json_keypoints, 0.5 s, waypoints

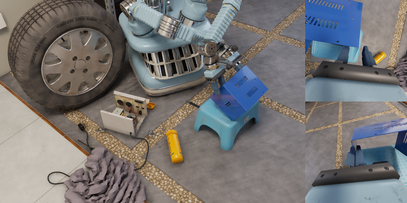R 556 238 314, 78 40 -47, 46 -89 0, 6. L 632 52 335, 39 20 -90, 46 -89 0, 40. Camera 1573 -551 1356, -68 19 -71, 32 95 -6
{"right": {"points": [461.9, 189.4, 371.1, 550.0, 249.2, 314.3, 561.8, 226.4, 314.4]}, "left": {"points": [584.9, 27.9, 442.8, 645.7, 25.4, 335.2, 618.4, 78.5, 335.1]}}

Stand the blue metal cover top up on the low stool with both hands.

{"right": {"points": [444.6, 181.0, 351.9, 538.9, 240.2, 306.0, 548.0, 222.4, 306.2]}, "left": {"points": [588.9, 70.3, 553.2, 643.3, 65.0, 442.2, 612.8, 116.4, 440.9]}}
